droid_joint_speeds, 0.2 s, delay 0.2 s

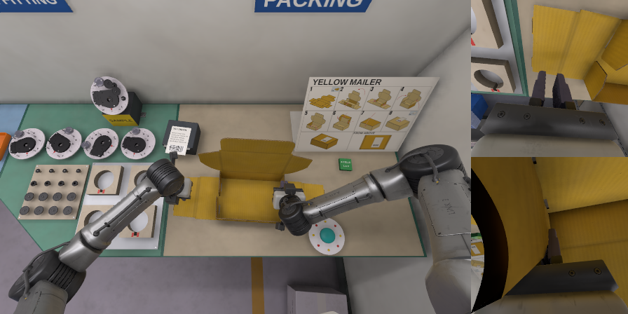R joints 53 41 -121 114 -7 -82 -54, 365 -217 66, 67 -16 -72, 24 97 1, 2. L joints 29 31 -60 104 42 -95 42, 402 138 106, -5 1 -100, -27 -96 0, 16. Torso joints 511. Base. Head -11 69. Camera 215 -11 835, 36 -7 -93, -20 -98 0

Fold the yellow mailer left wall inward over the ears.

[0.00, 0.00, 0.00, 0.00, 0.00, 0.00, 0.00, 1.00, -0.06, 0.02, -0.02, -0.27, -0.07, 0.27, -0.21, 0.83, 0.000, 0.000, 0.000, 0.00, 0.00, 0.00]
